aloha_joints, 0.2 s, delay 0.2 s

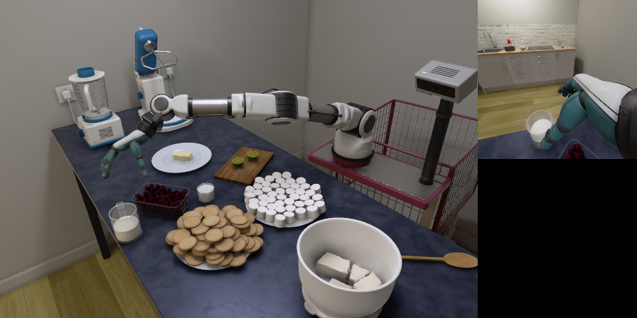R joints 4 66 -65 41 96 53 -8, 1154 -346 187, 40 42 -81, 81 -57 11, 96, tips 15 -12 123, 21 106 124, 4 106 125, -13 107 122. Camera 1478 555 739, -56 -65 -51, -74 67 -5
[0.064, 1.153, -1.127, 0.717, 1.674, 0.929, -0.132, 1.00, 0.015, -0.012, 0.123, 0.021, 0.106, 0.124, 0.004, 0.106, 0.125, -0.013, 0.107, 0.122]

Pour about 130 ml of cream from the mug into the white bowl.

[0.048, 1.222, -1.115, 0.702, 1.699, 0.846, -0.138, 1.00, 0.015, -0.012, 0.123, 0.021, 0.106, 0.124, 0.004, 0.106, 0.125, -0.013, 0.107, 0.122]
